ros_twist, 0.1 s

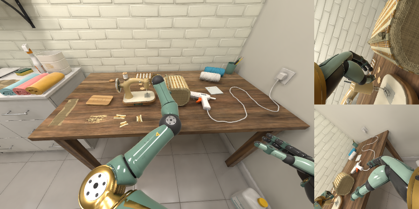R 396 -51 233, 32 94 -10, 86 -33 -39, 81, tips 13 -10 103, 18 89 104, 3 90 105. L 537 457 128, 14 53 -84, -82 -41 -40, 22, tips 12 -22 104, 18 -57 105, 3 -57 105. Camera 118 56 474, 55 51 -66, 67 -74 0

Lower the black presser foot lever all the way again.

right_twist: {linear: {x: 0.000, y: 0.000, z: 0.000}, angular: {x: 0.00, y: 0.00, z: 0.00}}
right_gripper: {position: 0.081}
right_thumb: {thumb_x: 0.000, thumb_y: 0.000, thumb_z: 0.000}
right_index: {index_x: 0.000, index_y: 0.000, index_z: 0.000}
right_middle: {middle_x: 0.000, middle_y: 0.000, middle_z: 0.000}
left_twist: {linear: {x: -0.007, y: 0.013, z: -0.055}, angular: {x: 0.00, y: 0.00, z: 0.00}}
left_gripper: {position: 0.022}
left_thumb: {thumb_x: 0.000, thumb_y: 0.000, thumb_z: 0.000}
left_index: {index_x: -0.010, index_y: -0.004, index_z: 0.001}
left_middle: {middle_x: 0.000, middle_y: 0.000, middle_z: 0.000}
